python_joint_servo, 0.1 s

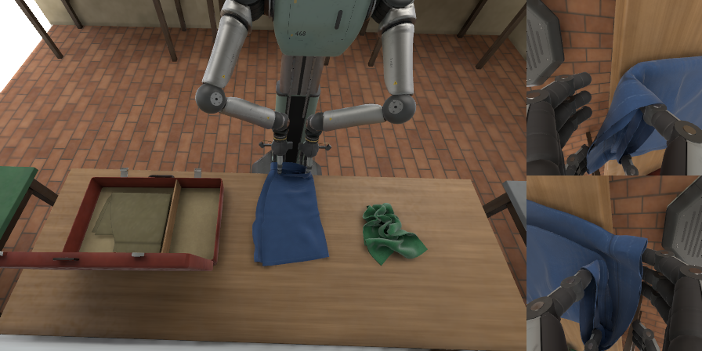R joints 60 23 -129 109 -33 -62 -23, 324 -95 33, 37 4 -93, -93 0 -37, 54, tips 0 -37 145, 23 35 147, 0 35 147, -23 35 147. L joints 60 10 -128 102 -47 -59 -5, 329 34 34, 37 -4 -93, 93 0 37, 53, tips 0 36 145, 23 -34 147, 0 -35 146, -23 -34 147. Torso joints 940. Base. Camera 1019 -159 1100, -51 -1 -86, -3 100 1
right.servo_j([1.039, 0.410, -2.255, 1.898, -0.567, -1.087, -0.406])
right.gripper.move(0.054)
right.move_thumb(0.000, -0.037, 0.145)
right.move_index(0.023, 0.035, 0.147)
right.move_middle(0.000, 0.035, 0.147)
right.move_ring(-0.023, 0.035, 0.147)
left.servo_j([1.054, 0.183, -2.231, 1.788, -0.828, -1.032, -0.084])
left.gripper.move(0.053)
left.move_thumb(0.000, 0.036, 0.145)
left.move_index(0.023, -0.034, 0.147)
left.move_middle(0.000, -0.035, 0.146)
left.move_ring(-0.023, -0.034, 0.147)
torso.move(0.940)
base.move(0.000, 0.000, 0.000)

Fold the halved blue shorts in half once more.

right.servo_j([1.023, 0.413, -2.271, 1.926, -0.555, -1.126, -0.401])
right.gripper.move(0.053)
right.move_thumb(0.000, -0.037, 0.144)
right.move_index(0.023, 0.035, 0.146)
left.servo_j([1.026, 0.186, -2.227, 1.810, -0.854, -1.074, -0.059])
left.move_thumb(0.000, 0.036, 0.146)
left.move_index(0.023, -0.035, 0.147)
left.move_ring(-0.023, -0.035, 0.146)
